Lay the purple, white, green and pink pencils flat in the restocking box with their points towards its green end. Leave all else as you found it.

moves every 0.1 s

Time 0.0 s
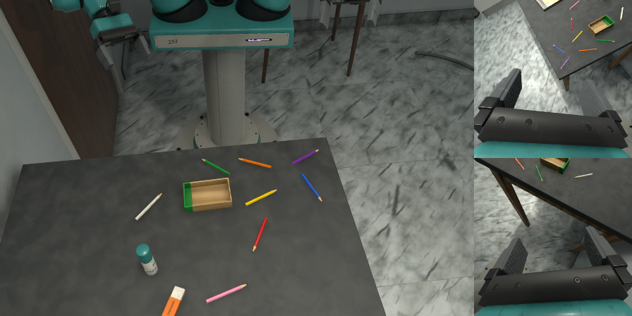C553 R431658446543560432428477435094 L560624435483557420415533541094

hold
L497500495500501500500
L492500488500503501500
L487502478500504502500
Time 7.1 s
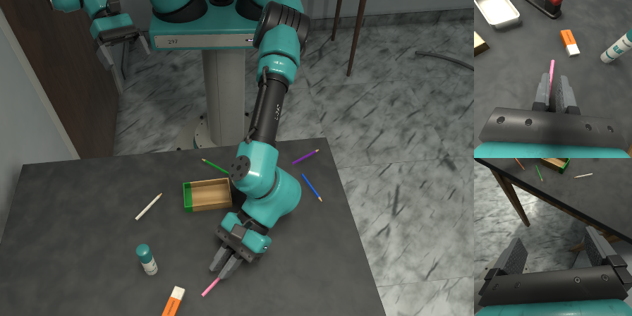C553 R431658446543560432428477435094 L491687320444553436425500566014

hold
hold
L500497500
L500491500
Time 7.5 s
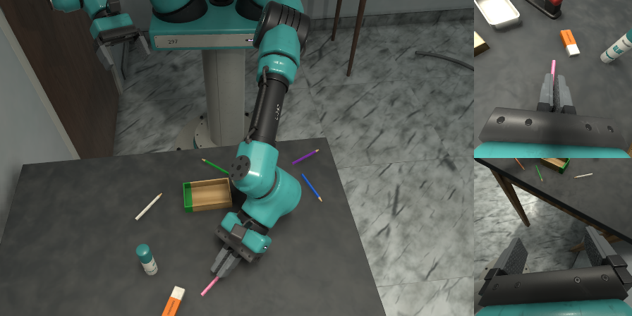C553 R431658446543560432428477435094 L491687320444553436425500566006

L503484503501498501500
L509482508502493503500
L515483513503488505500
L520487517503485505500
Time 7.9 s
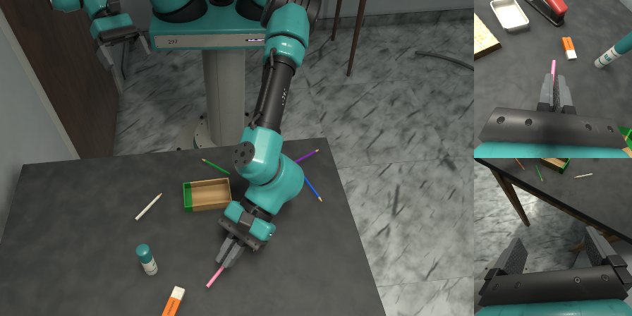C553 R431658446543560432428477435094 L495680323448552432419495558005

L522491519503484504500
L523494520502484503500
L522496520502484502500
L522497520502484501500
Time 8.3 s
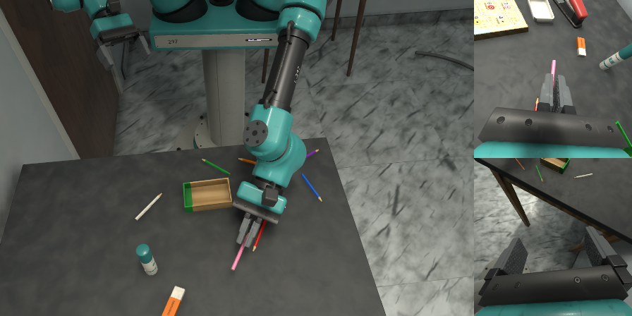C553 R431658446543560432428477434094 L505677332464552422407489536005

L521498520501483500500
L522500520501483500500
L522501520501483499500
L523502520501483499500
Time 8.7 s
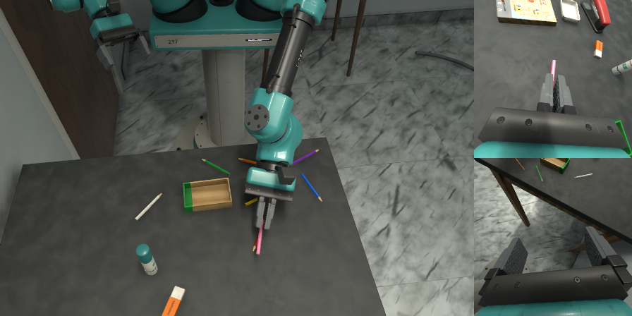C553 R431658446543560432428477434094 L514676341484553416401489512005

L522503520501483498500
L521503519501483497500
L520505518500483497500
L521506518500483497500
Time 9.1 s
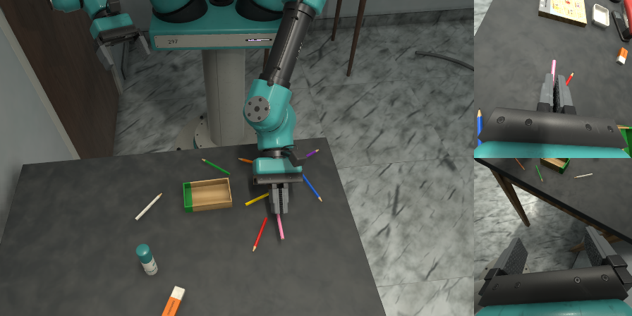C553 R431658446543560432428477435094 L524677349508553416401492486005

L520508518501483496500
L519509518501484496500
L516511514501485496500
L512513510501487496500
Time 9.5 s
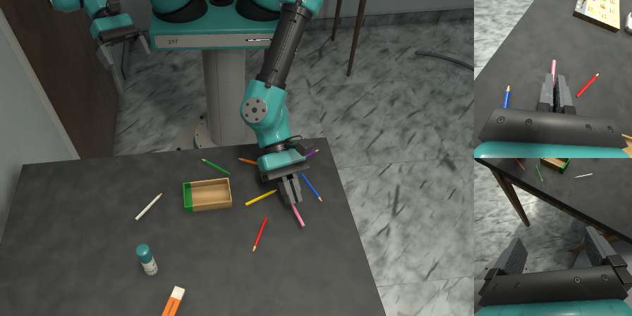C553 R431658446543560432428477435094 L532681357530553421407498463005

L507513505501491497500
L503512502
L500511500
L500508500
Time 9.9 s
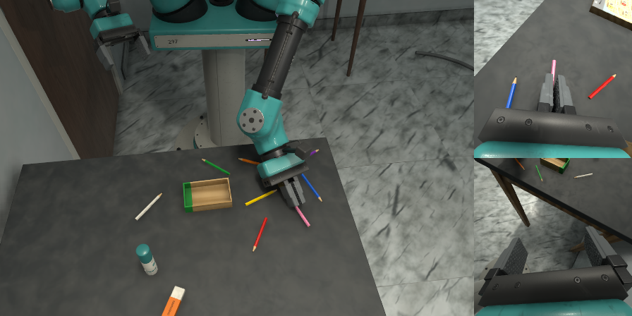C553 R431658446543560432428477435094 L534687359538553424410500455005

L500504500
hold
hold
L500500499500500500520
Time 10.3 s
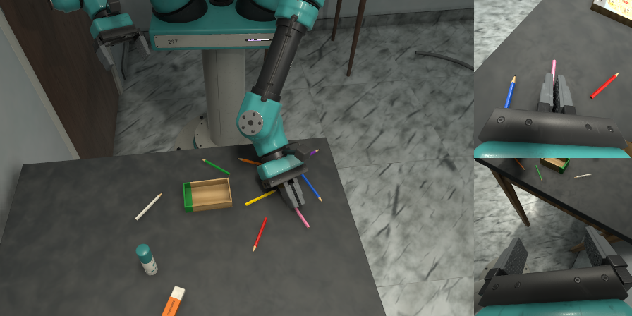C553 R431658446543560432428477435094 L534688359538553424410500455005

hold
L500500500
hold
hold
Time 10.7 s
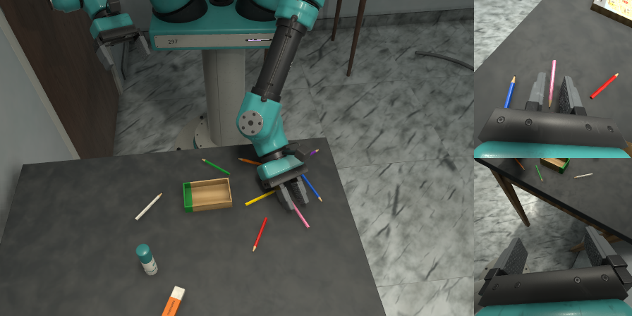C553 R431658446543560432428477435094 L534688359538553424411500455025

L501498499504500502500
L502497498510500505500
L502496497514500507500
L501497496515500508500
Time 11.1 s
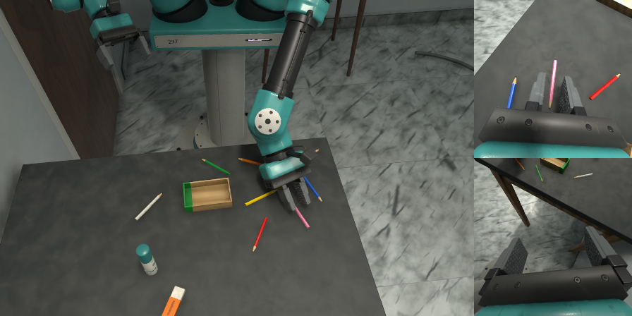C553 R431658446543560432428477435094 L535686358535564432411501455025

L501498496516500508500
L502499496516500508500
L502500496516500509500
L502501496516501509500
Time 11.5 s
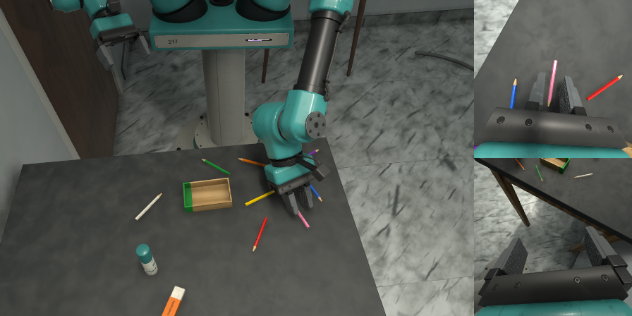C553 R431658446543560432428477435094 L535686356527582449411501454025

L502502497516501509500
L501504497516500509500
L501505497517500509500
L501505497516500508500
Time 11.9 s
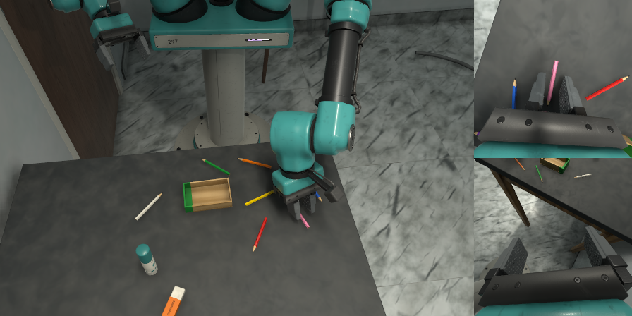C553 R431658446543560432428477435094 L536687355515595472411500455025

L502506498516500508500
L501507498516500508500
L500507498514500508500
L500507499511500506500
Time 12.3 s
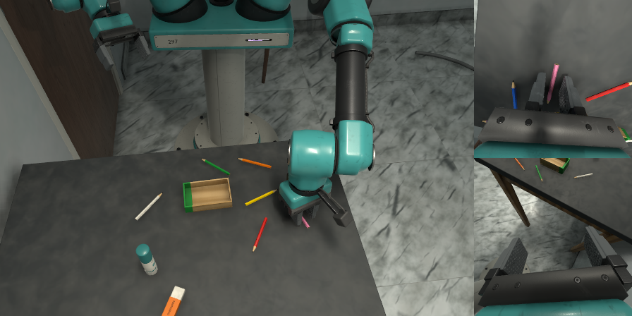C553 R431658446543560432428477435094 L536689354504600492411500455025

L501506500506500503500
L500505500502500501500
hold
hold
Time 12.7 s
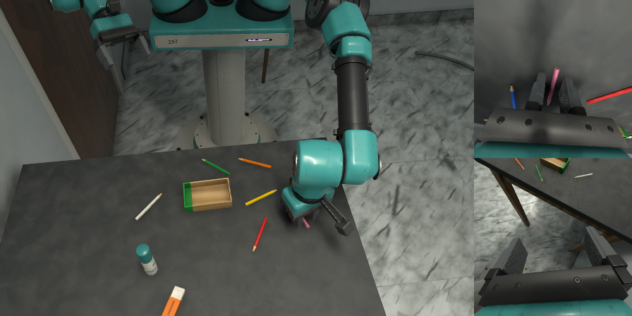C553 R431658446543560432428477435094 L537692354500600500411500455025

hold
L500500500500500500474
hold
hold
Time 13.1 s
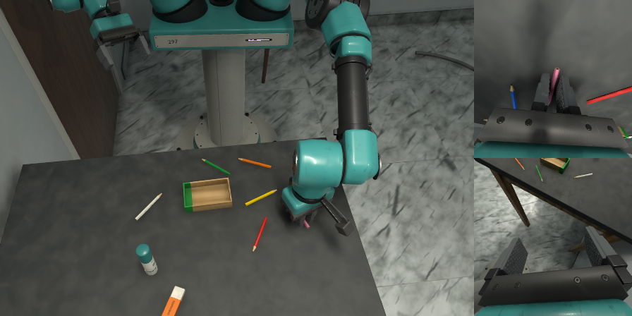C553 R431658446543560432428477435094 L537691354500600500411500455011

hold
hold
hold
L500497500
L500490500
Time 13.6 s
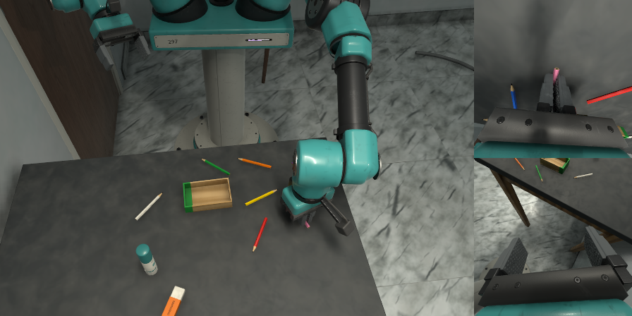C553 R431658446543560432428477435094 L537691354500600500411500455006

L499484500499497500500
L496480500497491500500
L492478501495486500500
L487478502495484501500
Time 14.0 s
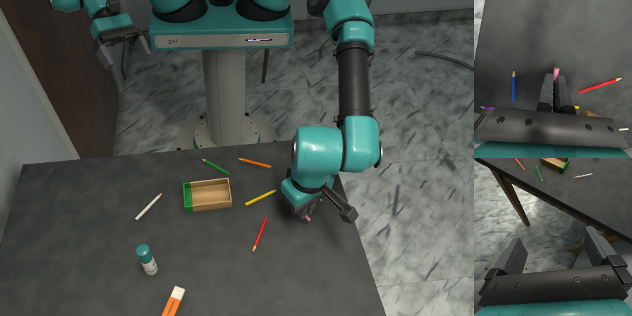C553 R431658446543560432428477435094 L535683354500600496417498445006

L482479503494483502500
L478482505494482503500
L474485506495482503500
L473489507496482504500
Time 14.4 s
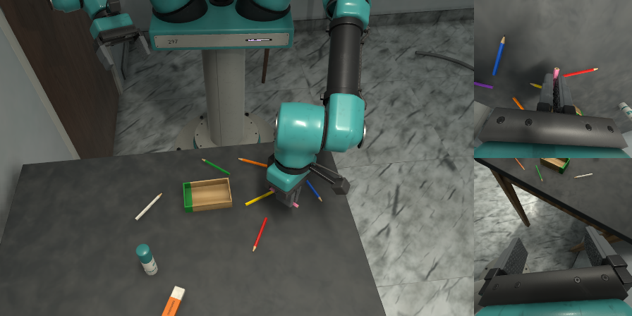C553 R431658446543560432428477435094 L525675356499599487435489425006

L471492507498482504500
L471494507499482504500
L470497508501482503500
L472499508503482503500
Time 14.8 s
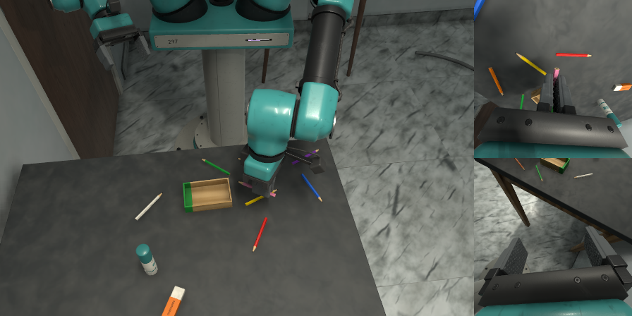C553 R431658446543560432428477435094 L513672359497599485459485410006

L471501509504482502500
L472501509505482502500
L473503508506483501500
L475505508506482500500
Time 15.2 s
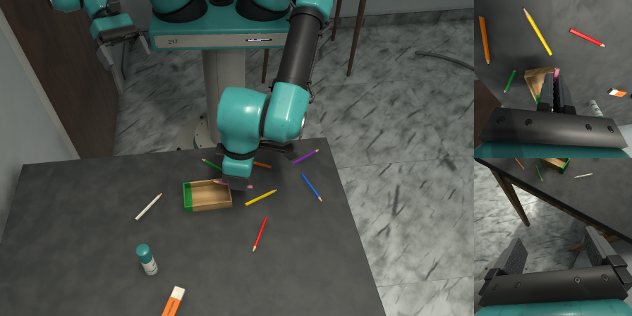C553 R431658446543560432428477435094 L500673363498600491486491401006

L475505508506483500500
L478505507505485499500
L481506506504487499500
L486504504503490500500
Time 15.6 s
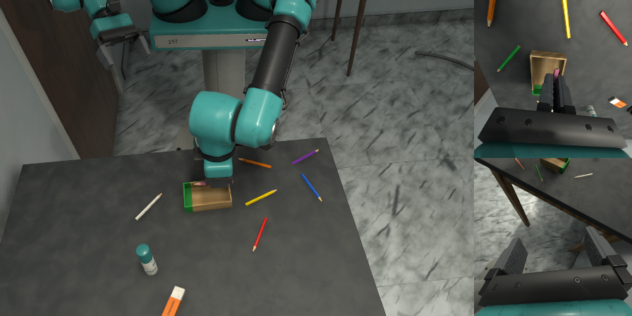C553 R431658446543560432428477435094 L490675366500600498509498400006

L492504502502494500500
hold
hold
L500500500500500500500
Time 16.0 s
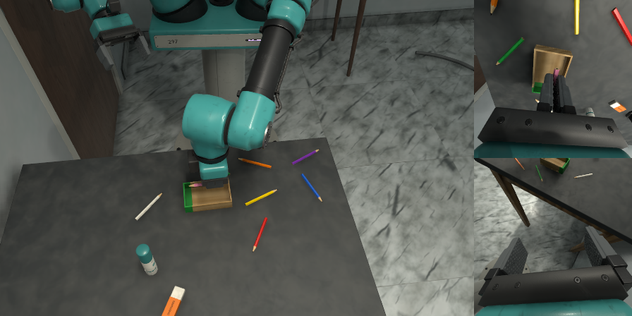C553 R431658446543560432428477435094 L488676366500600500515500401006

hold
L499503503
L497509509502500500500
L496514510503500501500
L497517507503500501500
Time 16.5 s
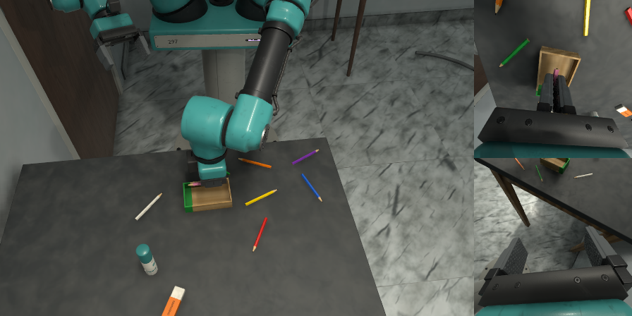C553 R431658446543560432428477435094 L487680369500600502515502401006

L499518504
L499518502
L500516500
L500513500
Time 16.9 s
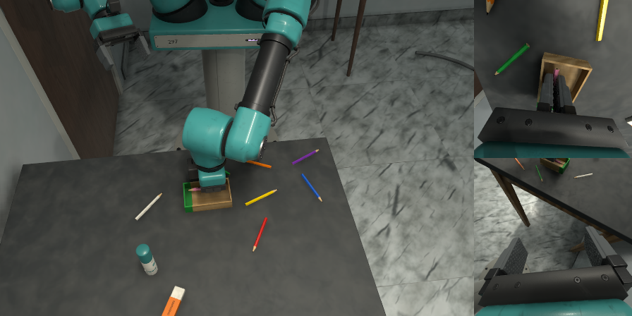C553 R431658446543560432428477435094 L487687370499600504515504401006

L501510500
L501506500
L500504500
hold
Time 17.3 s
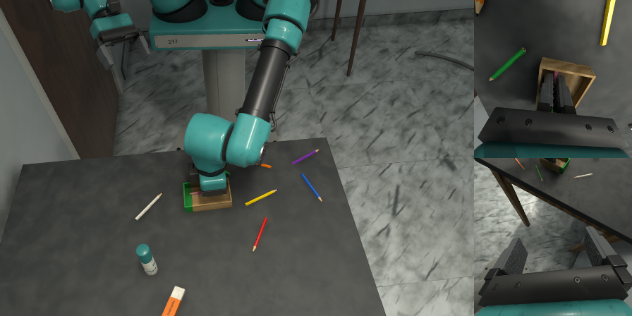C553 R431658446543560432428477435094 L487690370499600504515504401006

hold
hold
L500500500500500500510
L500500500500500500504
L500497500
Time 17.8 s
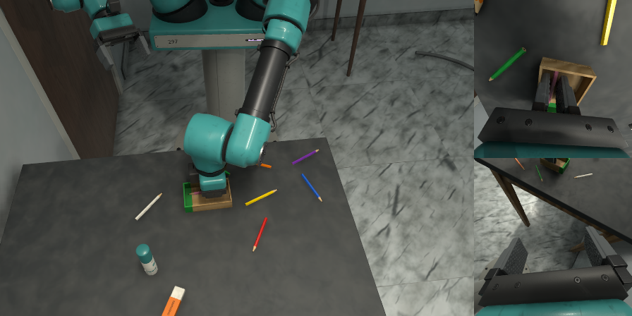C553 R431658446543560432428477435094 L487691370499600504515504401012

L500491500
L500484500
L500478500
L505472501499500500500
